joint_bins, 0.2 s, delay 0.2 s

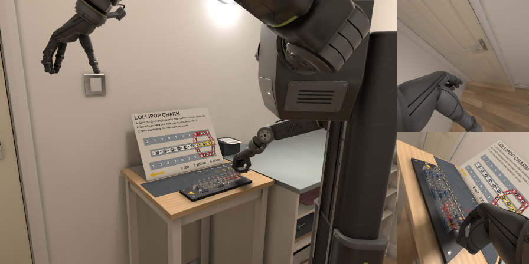R joints -62 5 29 122 33 -31 -5, 140 -389 41, -1 0 -100, 94 -35 0, 0, tips 14 35 91, 16 43 92, 6 37 53, -8 36 47, -18 35 42. L joints 123 28 -112 98 83 -67 72, 569 71 460, 0 0 -100, -100 0 0, 81, tips 13 10 103, 18 -89 104, 3 -89 105, -11 -90 102, -24 -88 86. Torso joints 859. Base. Camera 238 682 466, 7 -97 -23, -100 -8 1

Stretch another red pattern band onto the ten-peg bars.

127 131 129 126 131 129 128 0 128 128 128 128 128 128 128 128 128 128 128 128 128 128 128 128 128 128 128 128 128 128 255 128 128 128 128 128 128 128 128 128 128 128 128 128 128 128 128 128 128 128
